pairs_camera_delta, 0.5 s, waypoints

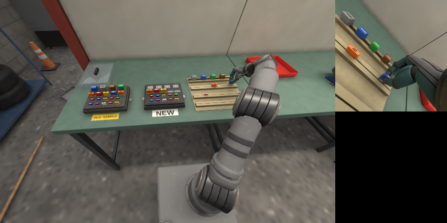R 376 -178 726, -1 54 84, -8 -84 54, 4, tips 13 30 104, 20 47 105, 7 46 106. Base. Camera 505, 0 -62 -78

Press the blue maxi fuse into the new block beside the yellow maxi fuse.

position x=-76 y=-21 z=-52 grip=-4 thumb thumb_x=+2 thumb_y=+20 thumb_z=-8 index index_x=-2 index_y=-8 index_z=-3 middle middle_x=-2 middle_y=-10 middle_z=-5 | base forward=+0 left=+0 turn_left=+0.0
